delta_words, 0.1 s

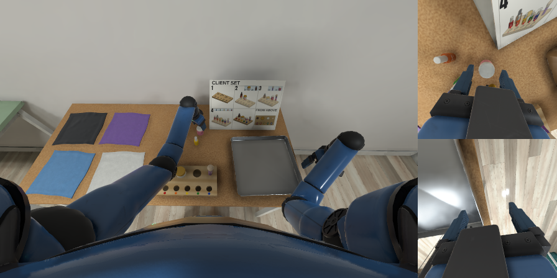R 512 710 295, 0 100 0, 100 0 0, 94. L -55 740 561, 17 96 20, 76 0 -65, 60. Base. Head 0 58. Camera 827, 0 85 53, 100 0 0

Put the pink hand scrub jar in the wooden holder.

R right 0 L down 3 tipaway 0 B500500500 E500500
